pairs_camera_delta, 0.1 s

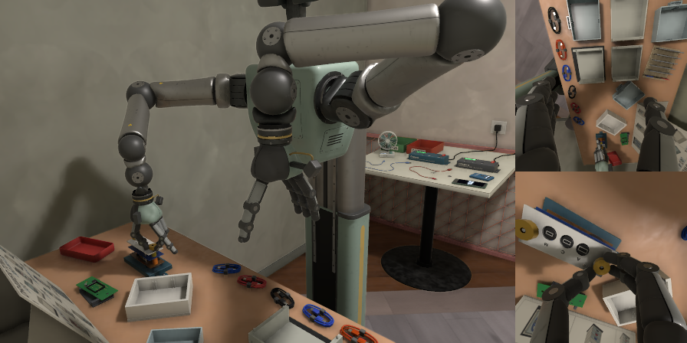R -328 228 1151, 6 95 31, 98 1 -20, 16, tips 0 -16 144, 23 12 145, 0 18 147, -23 88 141. L 37 90 685, 5 95 29, -79 22 -57, 126, tips 0 76 145, 23 -74 147, 0 -74 147, -23 -74 147. Base. Camera 645, -5 -95 -30

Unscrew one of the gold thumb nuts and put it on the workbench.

R: position x=+3 y=-1 z=+0 rotation rx=-1.5 ry=-27.6 rz=-8.8 grip=-15 thumb thumb_x=+0 thumb_y=+8 thumb_z=-3 index index_x=+0 index_y=-3 index_z=-1 middle middle_x=+0 middle_y=-10 middle_z=-3 ring ring_x=+0 ring_y=+1 ring_z=+0 | L: position x=+0 y=+0 z=+0 | base forward=+0 left=+0 turn_left=+0.0
